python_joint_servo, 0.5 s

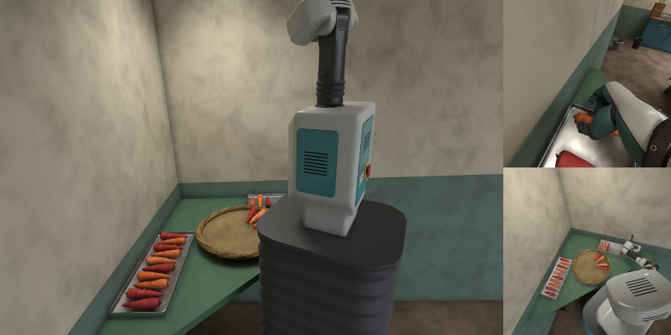R joints -11 49 71 9 -82 157, 220 -721 65, 24 -41 -88, -87 -50 0, 20, tips 15 23 124, 15 71 125, 7 43 73, -10 40 66, -22 39 60. Torso joints 453. Base. Camera -201 662 717, 50 -80 -34, -86 -52 -5
arm.servo_j([-0.197, 0.859, 1.247, 0.161, -1.440, 2.738])
arm.gripper.move(0.020)
arm.move_thumb(0.015, 0.023, 0.124)
arm.move_index(0.015, 0.071, 0.125)
arm.move_middle(0.007, 0.043, 0.073)
arm.move_ring(-0.010, 0.040, 0.066)
arm.move_little(-0.022, 0.039, 0.060)
torso.move(0.453)
base.move(0.000, 0.000, 0.000)

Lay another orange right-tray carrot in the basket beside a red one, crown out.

arm.servo_j([-0.094, 0.753, 1.069, 0.041, -1.337, 2.700])
arm.gripper.move(0.016)
arm.move_thumb(0.015, 0.027, 0.124)
arm.move_index(0.015, 0.066, 0.125)
arm.move_middle(0.007, 0.043, 0.074)
